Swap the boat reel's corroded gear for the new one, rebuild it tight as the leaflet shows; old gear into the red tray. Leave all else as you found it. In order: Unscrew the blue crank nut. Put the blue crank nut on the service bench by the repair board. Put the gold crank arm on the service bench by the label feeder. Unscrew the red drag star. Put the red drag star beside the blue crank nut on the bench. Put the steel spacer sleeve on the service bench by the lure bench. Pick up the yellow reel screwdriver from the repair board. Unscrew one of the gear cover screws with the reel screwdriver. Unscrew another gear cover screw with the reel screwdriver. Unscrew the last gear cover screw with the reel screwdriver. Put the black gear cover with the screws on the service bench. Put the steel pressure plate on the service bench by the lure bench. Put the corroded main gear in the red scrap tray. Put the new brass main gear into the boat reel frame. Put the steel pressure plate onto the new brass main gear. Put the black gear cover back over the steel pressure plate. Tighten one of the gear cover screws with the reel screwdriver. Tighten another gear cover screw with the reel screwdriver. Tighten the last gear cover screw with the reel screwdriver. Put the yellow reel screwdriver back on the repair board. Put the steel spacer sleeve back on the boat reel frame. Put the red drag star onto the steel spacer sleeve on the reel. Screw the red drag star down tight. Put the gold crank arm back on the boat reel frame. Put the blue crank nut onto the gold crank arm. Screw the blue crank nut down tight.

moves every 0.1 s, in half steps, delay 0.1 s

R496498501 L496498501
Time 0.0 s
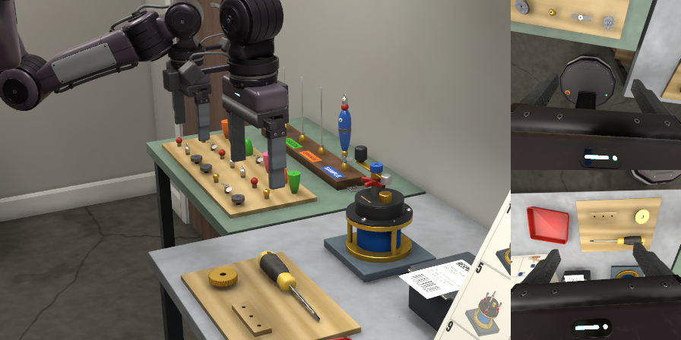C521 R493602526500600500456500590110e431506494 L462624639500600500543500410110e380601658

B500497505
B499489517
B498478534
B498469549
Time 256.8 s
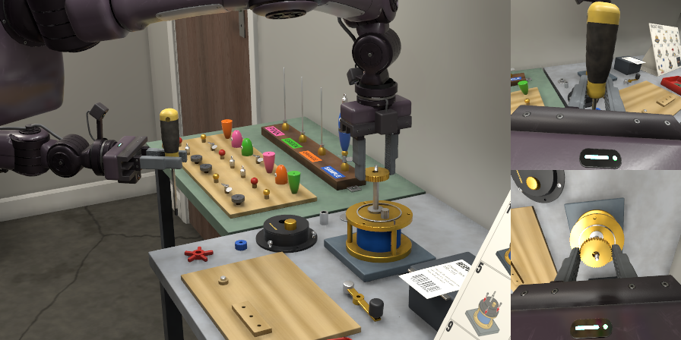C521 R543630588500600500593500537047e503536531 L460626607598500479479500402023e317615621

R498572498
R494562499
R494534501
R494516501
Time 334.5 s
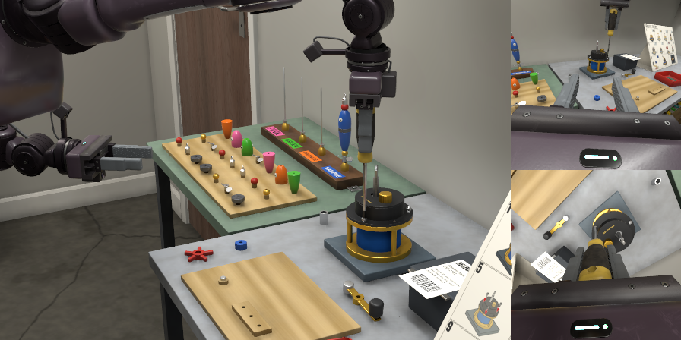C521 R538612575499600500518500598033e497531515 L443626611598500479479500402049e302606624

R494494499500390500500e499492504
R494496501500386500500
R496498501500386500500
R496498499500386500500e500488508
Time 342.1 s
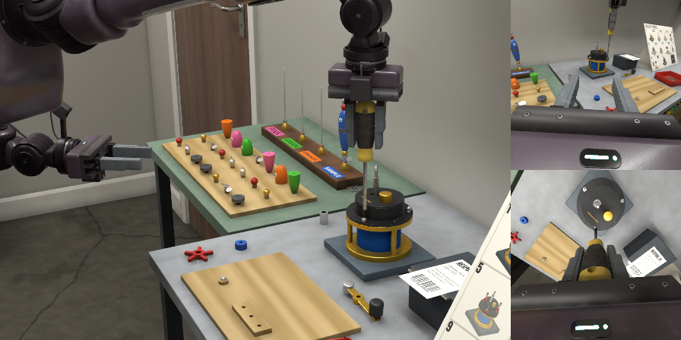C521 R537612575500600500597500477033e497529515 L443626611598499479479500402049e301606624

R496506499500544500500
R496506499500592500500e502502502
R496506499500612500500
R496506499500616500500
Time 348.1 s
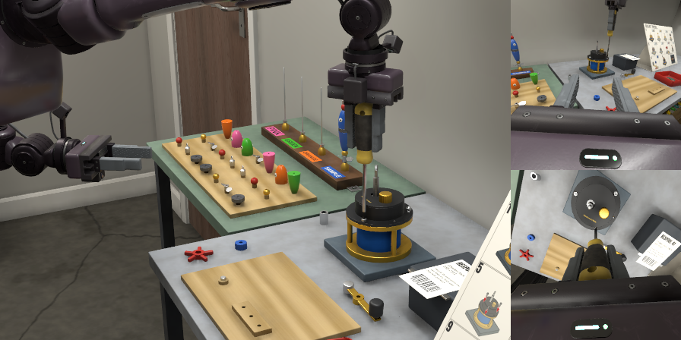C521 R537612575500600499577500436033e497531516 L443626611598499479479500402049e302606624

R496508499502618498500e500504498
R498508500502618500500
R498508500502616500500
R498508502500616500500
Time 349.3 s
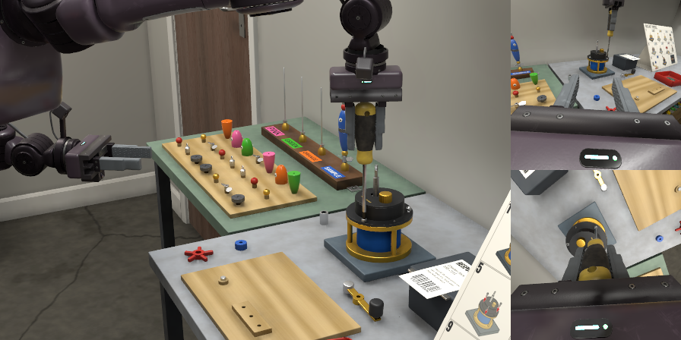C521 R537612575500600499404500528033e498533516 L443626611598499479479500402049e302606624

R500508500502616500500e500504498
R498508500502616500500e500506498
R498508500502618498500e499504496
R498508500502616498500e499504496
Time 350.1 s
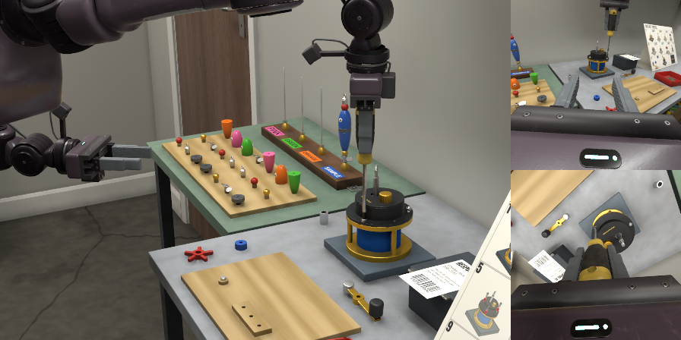C521 R537613575500600499520501598033e498533516 L443626611598499479479500402049e302606624

hold
R500498500e498492500
R500490500500494500500e498484502
R498488502500456500500e498486502
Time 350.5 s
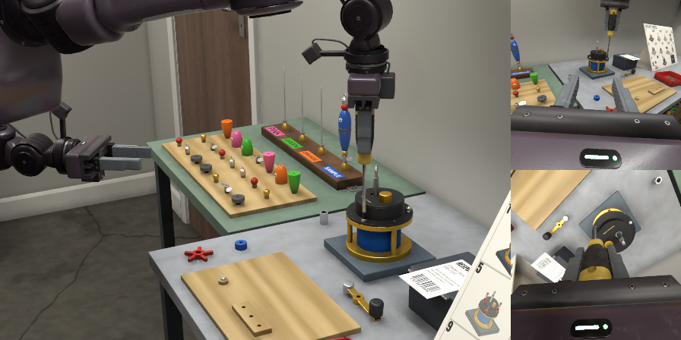C521 R537612575499600500520500598033e498531516 L443626611598500479479500402049e302606624

R496492501500416498500e498492500
R494494499500398498500e500494502
R494496499500394500500
R496498501500394500500
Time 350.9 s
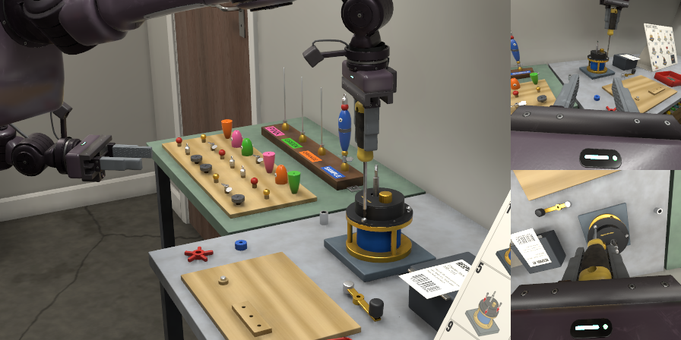C521 R537611575500600500469500595033e497530515 L443626611598499479479500402049e301606624

R498498502500394500500e501492506
R496498501500394500500
R496498499500394500500
R496496499500394500500e499488504
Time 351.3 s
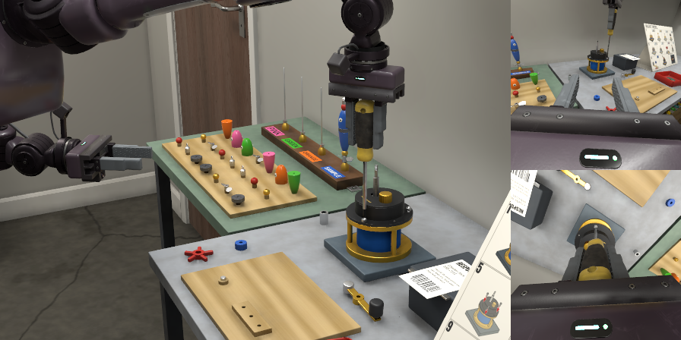C521 R537611575500600500410499543033e497529516 L443626611598499479479500402049e301606624

R496496499500394500500
R496498499500394498500
R494498499500394498500
R496498499500394500500
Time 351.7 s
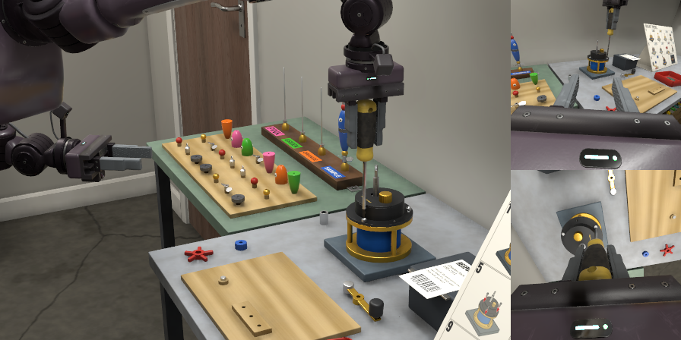C521 R537611575500600500411500455033e497528515 L443626611598499479479500402049e302606624

R496498497498394500500
R496500497500394500500
R496502499500402500500
R498506500500440500500
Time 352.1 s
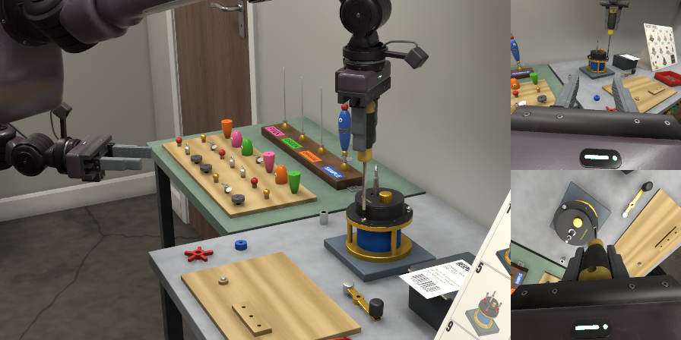C521 R537612575500600500461500408033e497528516 L443626611598499479479500402049e302606624

R498508500500478498500
R496508499
R496508499500500500500e504512503
R498508500
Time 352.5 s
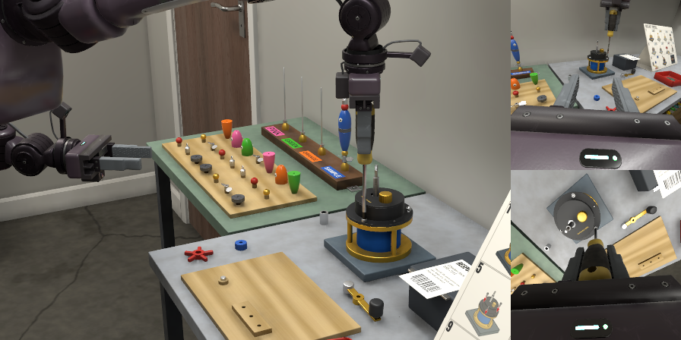C521 R537613575500600500488500401033e497528516 L443626611598499479479500402049e302606624

hold
hold
hold
R496508499502546500500
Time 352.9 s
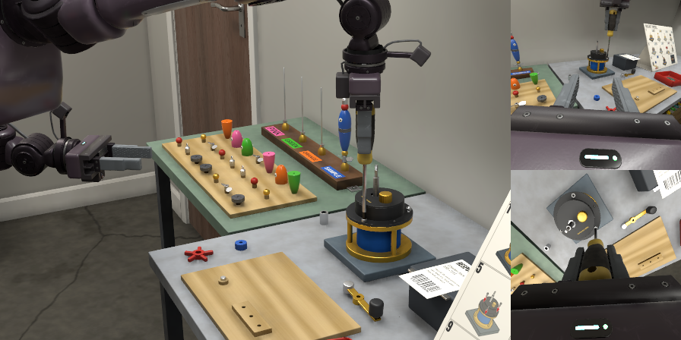C521 R537613575500600499488499401033e497529516 L443626611598499479479500402049e302606624

R498508500502590500500
R498508500502606500500
R498508500502608500500e500504498
R498508500502610500500
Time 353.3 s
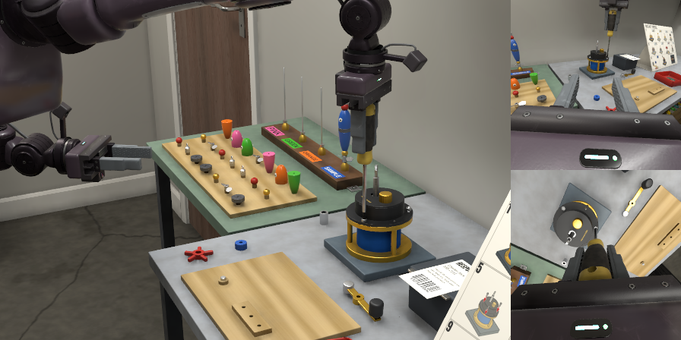C521 R537613575500600499440499420033e497531516 L443626611598499479479500402049e302606624

R498508500500610500500
R498508502500608500500
R498508500502608500500
R498508500502610498500e499506496
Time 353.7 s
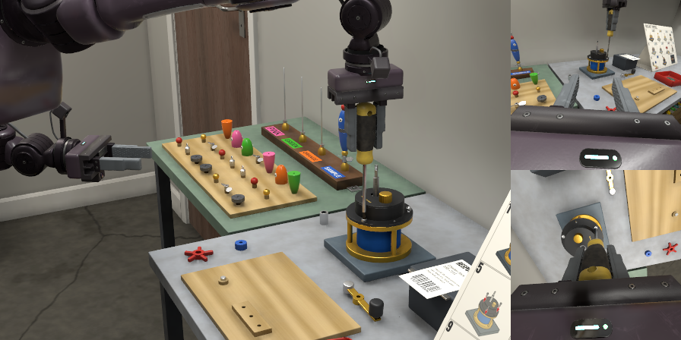C521 R537613575500600499400500497033e498532516 L443626611598499479479500402049e302606624

R498508500502606500500e499504496
R498508500502582500500e500506498
R498498500500484500500e500500500
hold
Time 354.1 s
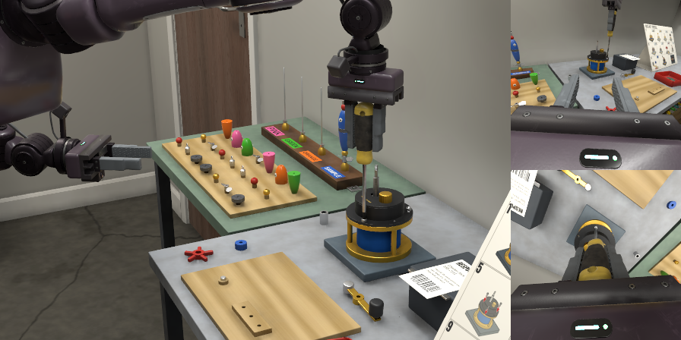C521 R537613575500600499415500553033e498532516 L443626611598499479479500402049e302606624

hold
hold
hold
R498500500500544498500
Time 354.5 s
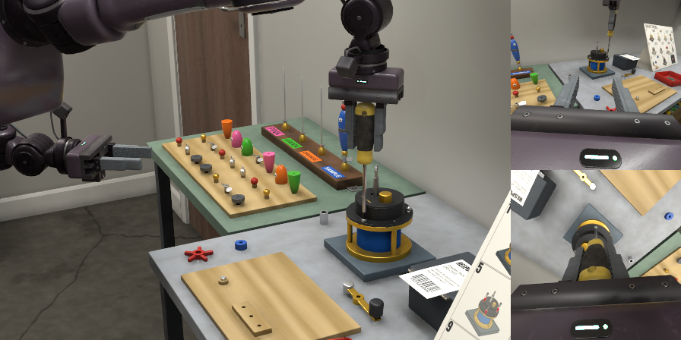C521 R537613575500600499407500538033e498532516 L443626611598499479479500402049e301606624

R498504500500580500500
R498504500500558500500e501498504
R498504500500524500500
hold
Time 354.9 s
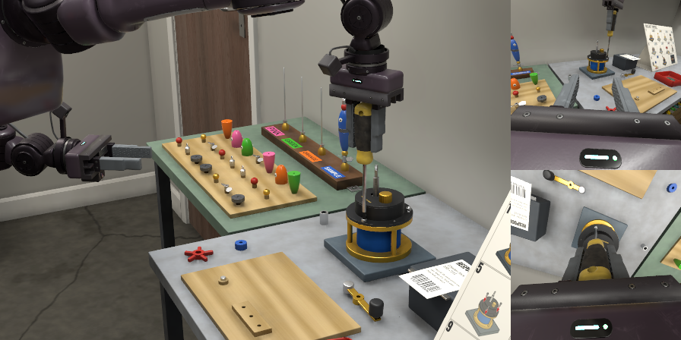C521 R537613575500600499427500569033e498532516 L443626611598499479479500402049e302606624

hold
R496504497500494500500
R496502497500484500500
R496498497500486500500
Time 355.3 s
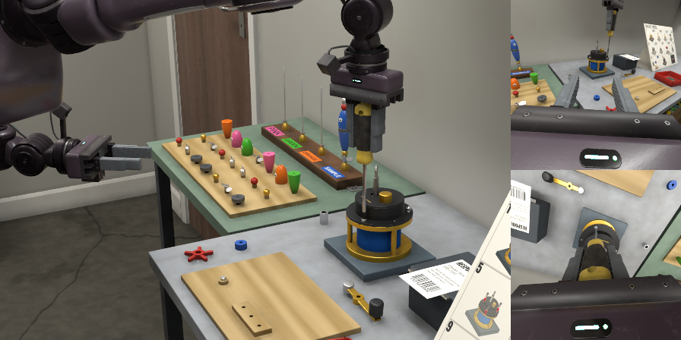C521 R537613575500600499426500567033e498532516 L443626611598499479479500402049e302606624

R496492499e498490500
R496482499e497480504
R496476499500498500500e497478506
R499482496500484500500e498488502
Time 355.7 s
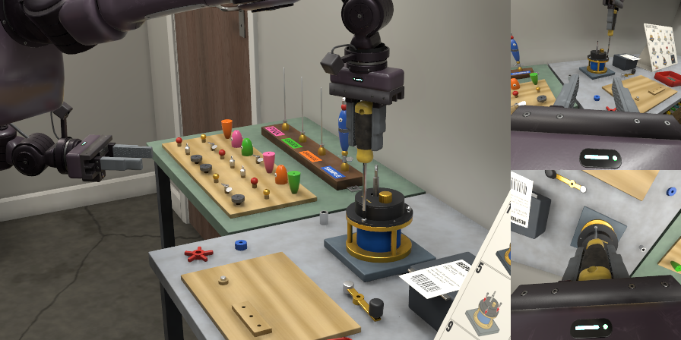C521 R537611575499600499423500563033e497529516 L443626611598499479479500402049e301606624

R502492492500466500500e500494502
R507498487500436500500e498496498
R512496482500410498500e497496495
R516494483500398498500
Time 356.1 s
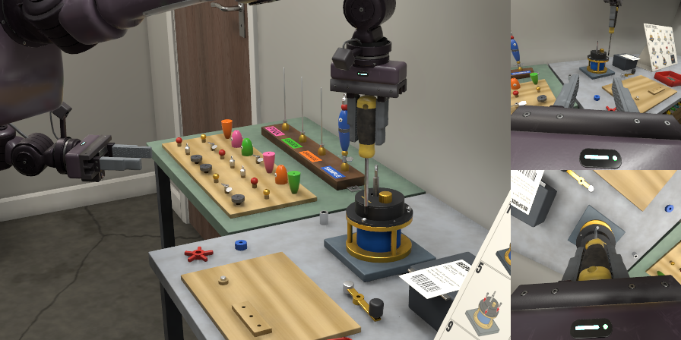C521 R539609573499600499405500531033e496528515 L443626611598499479479500402049e301606624

R517496485500392500500
R518496489498388500500
R521498496498388498500e503486515
R522498500500390498500e505490517
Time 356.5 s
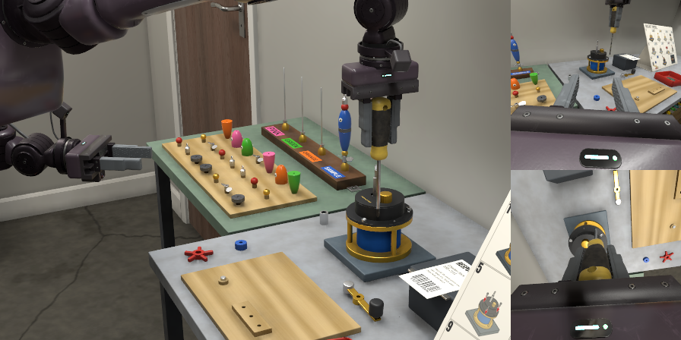C521 R543609570500600499408500461033e497528515 L443626611598499479479500402049e301606624

R524496503500390500500e506496520
R524496505500388500500e508494524
R521498508500388500500e508496524
R519498510500388498500
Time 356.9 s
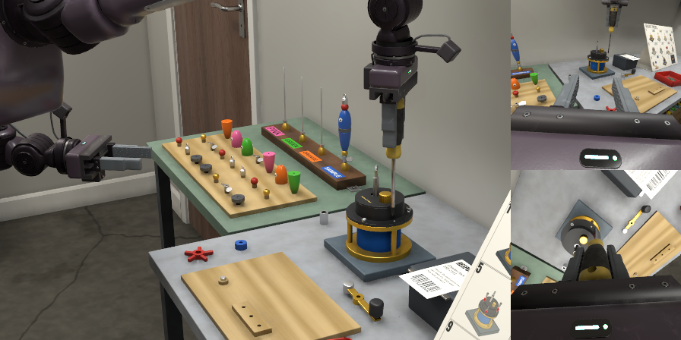C521 R549609571501600500478500402033e498526520 L443626611598499479479500402049e301606624

R518498512500390500500
R517496516500390500500e510498532
R515498517500388500500e508496532
R513498519500388500500e506492534
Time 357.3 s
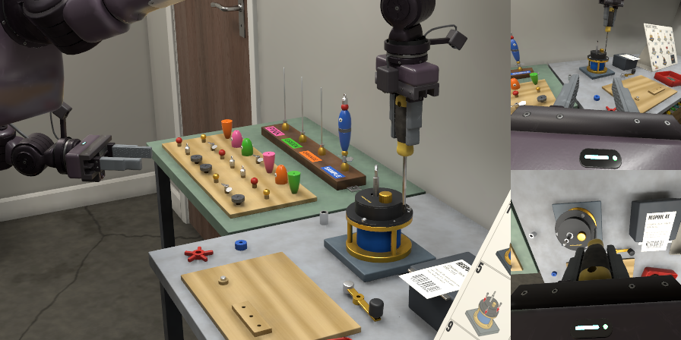C521 R554609574500600500558500419033e500525526 L443626611598499479479500402049e301606624

R510496520500390500500e506494534
R508496522500390500500e506496534
R506498523500390500500e506500532
R502500521500396500500
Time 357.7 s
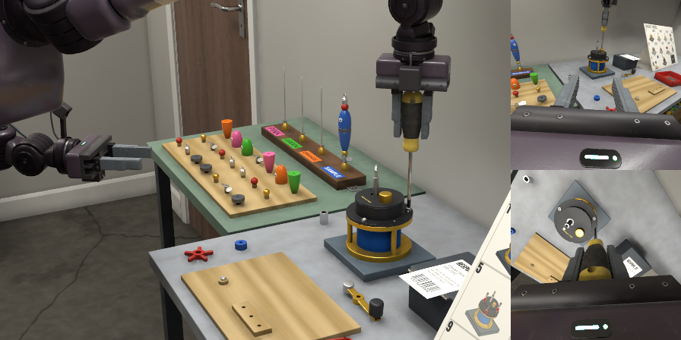C521 R556609578500600501598500479033e500524532 L443626611598499479479500402049e301606624

R500502520500406500500
R497500514498432500500
R497500507498462500500
R497498504500484500500
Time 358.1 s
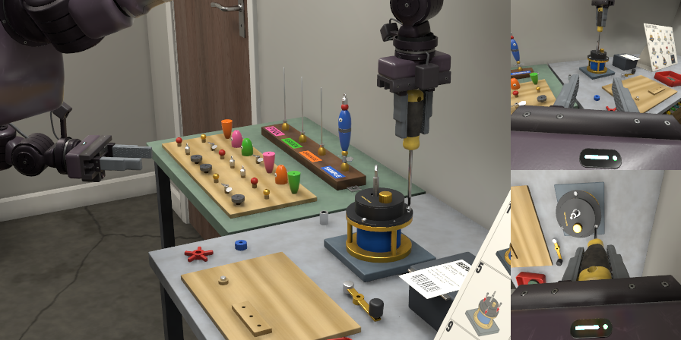C521 R557610583499600499588501548033e501523538 L443626611598499479479500402049e301606624

hold
hold
hold
R496500499500498498500
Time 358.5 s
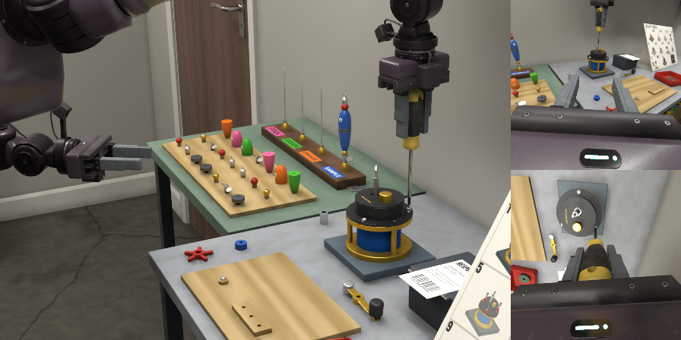C521 R557610583499600499586501551033e501523538 L443626611598499479479500402049e301606624

R496504499
R496506499
R496508499500508500500
R496504499500548500500
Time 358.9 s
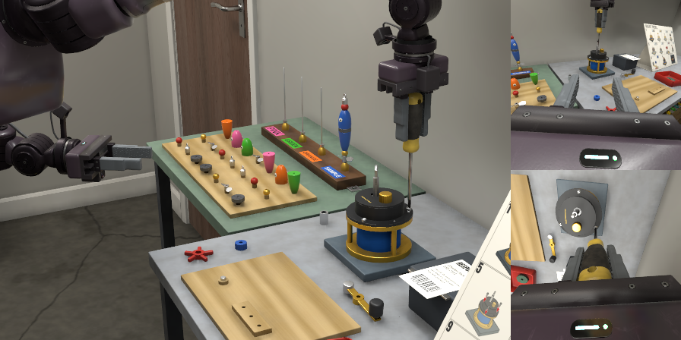C521 R557611583500600500586500551033e501523537 L443626611598499479479500402049e301606624

R496502497500590500500
R496502497500610500500
R494502499500614498500
R494504499500614498500
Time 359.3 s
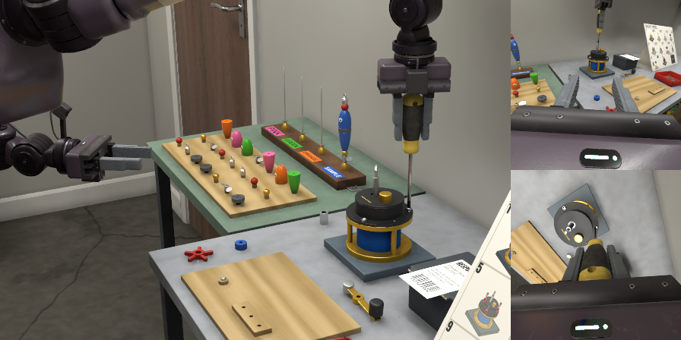C521 R557612583500600500597500476033e502527536 L443626611598499479479500402049e302606624

R496504499500614500500e502512500
R496504499500614500500
R496506501500612500500
R496506501500612500500
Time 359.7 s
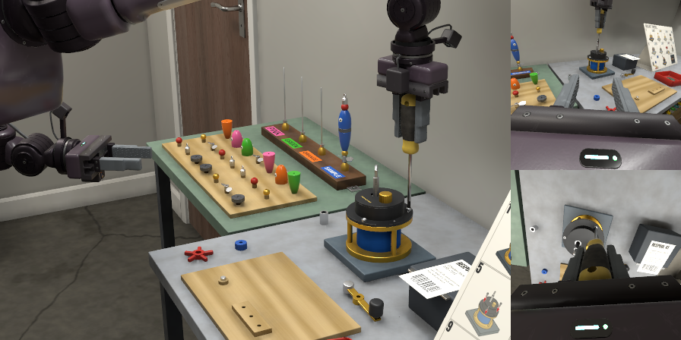C521 R557612583500600500545499411033e503530535 L443626611598499479479500402049e302606624

R498506502502614500500
R498506500502614500500e502510500
R498506502502614500500e501502504
R498506502500614500500
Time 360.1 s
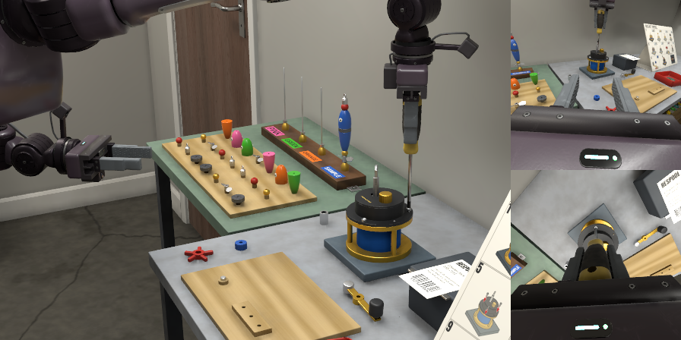C521 R557612583500600500461500408033e503531535 L443626611598499479479501402049e302606624

R498506502500614500500e501504504
R498506502502614500500e500496502
R498506502502612500500
R498506502502612500500
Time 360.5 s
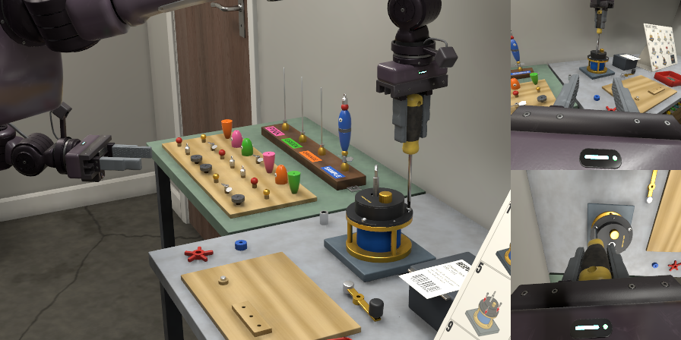C521 R557612583500600500408500460033e503531535 L443626611598499479479500402049e302606624

R500506500502614500500e500500502
R498506500500614500500
R498506502500614498500e500500500
R498506500500612498500
